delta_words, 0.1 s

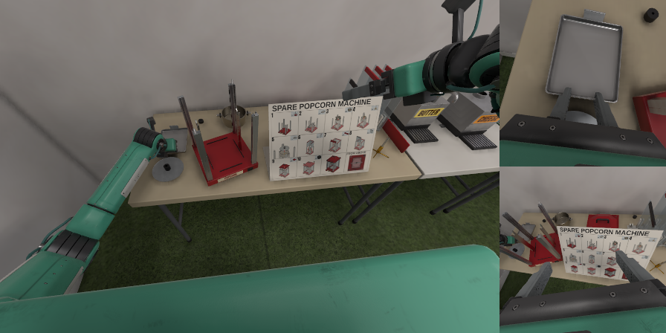R 264 241 396, -29 66 70, 92 0 38, 110. L -354 652 585, -6 84 53, 99 0 11, 39. Base. Head -6 53. Camera 681, 0 80 60, 100 0 0

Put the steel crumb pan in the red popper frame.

R away 1 tipaway 0 L down 6 tipaway 0 close 10 B500500500
